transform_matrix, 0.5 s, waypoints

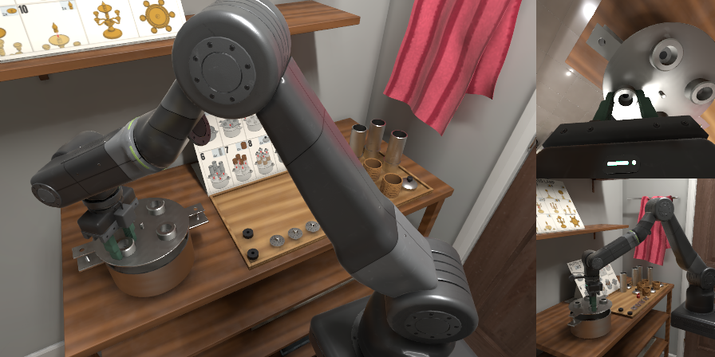R 412 454 154, -1 1 -100, 81 -59 -1, 41. Base. Camera -124 322 703, 73 -27 -63, -35 -94 -1
matrix: 0.591 0.807 -0.010 0.412 0.807 -0.591 0.007 0.454 0.000 -0.013 -1.000 0.154; gripper: 0.041
base: 0.000 0.000 0.000

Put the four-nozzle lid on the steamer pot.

matrix: 0.592 0.806 0.000 0.412 0.806 -0.592 0.000 0.454 0.000 0.000 -1.000 0.147; gripper: 0.028
